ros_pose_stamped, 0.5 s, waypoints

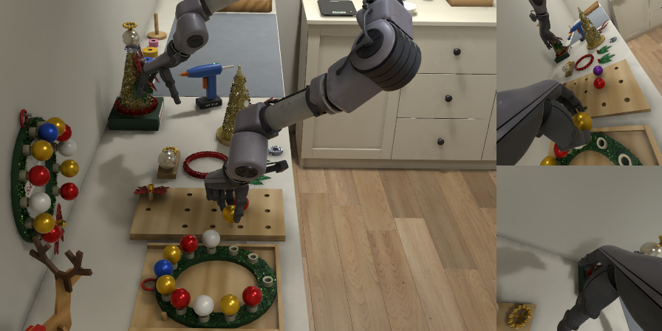R 615 96 164, 0 0 -100, 100 0 0, 96, tips 15 -12 123, 26 105 124, 5 106 125, -16 106 122, -40 102 103. L 231 457 115, 0 0 -100, -75 66 0, 33, tips 15 -23 124, 23 -71 125, 5 -71 125, -12 -42 56, -28 -39 51. Base. Camera -259 1549 935, 33 -80 -51, -92 -39 1
right_pose: {position: {x: 0.6149, y: 0.0963, z: 0.1637}, orientation: {x: -0.707, y: -0.707, z: 0.000, w: 0.000}}
right_gripper: {position: 0.0960}
right_thumb: {thumb_x: 0.0150, thumb_y: -0.0120, thumb_z: 0.1231}
right_index: {index_x: 0.0259, index_y: 0.1054, index_z: 0.1244}
right_middle: {middle_x: 0.0050, middle_y: 0.1063, middle_z: 0.1253}
right_ring: {ring_x: -0.0161, ring_y: 0.1062, ring_z: 0.1217}
right_little: {little_x: -0.0397, little_y: 0.1020, little_z: 0.1032}
left_pose: {position: {x: 0.2305, y: 0.4573, z: 0.1145}, orientation: {x: -0.411, y: 0.912, z: 0.000, w: 0.001}}
left_gripper: {position: 0.0325}
left_thumb: {thumb_x: 0.0152, thumb_y: -0.0233, thumb_z: 0.1240}
left_index: {index_x: 0.0226, index_y: -0.0705, index_z: 0.1252}
left_middle: {middle_x: 0.0050, middle_y: -0.0710, middle_z: 0.1249}
left_ring: {ring_x: -0.0117, ring_y: -0.0421, ring_z: 0.0561}
left_little: {little_x: -0.0275, little_y: -0.0392, little_z: 0.0511}
base: {forward: 0.0000, left: 0.0000, turn_left: 0.000}

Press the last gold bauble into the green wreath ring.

right_pose: {position: {x: 0.6152, y: 0.0954, z: 0.1638}, orientation: {x: -0.707, y: -0.707, z: 0.000, w: 0.000}}
left_pose: {position: {x: 0.2177, y: 0.4765, z: 0.0779}, orientation: {x: -0.422, y: 0.906, z: 0.000, w: 0.001}}
left_gripper: {position: 0.0176}
left_thumb: {thumb_x: 0.0173, thumb_y: -0.0461, thumb_z: 0.1178}
left_index: {index_x: 0.0217, index_y: -0.0592, index_z: 0.1229}
left_middle: {middle_x: 0.0050, middle_y: -0.0596, middle_z: 0.1209}
left_ring: {ring_x: -0.0115, ring_y: -0.0414, ring_z: 0.0566}
left_little: {little_x: -0.0273, little_y: -0.0393, little_z: 0.0510}
